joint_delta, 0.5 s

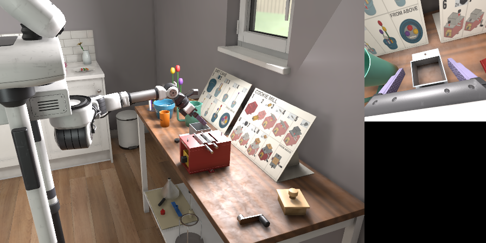R joints -78 83 85 81 97 52 0, 857 359 108, 67 -3 -74, -3 -100 1, 110. Torso joints 674. Base. Camera 221 -988 716, 34 86 -39, 93 -38 -1

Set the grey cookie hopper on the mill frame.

R515464528474530463503500 B500500500
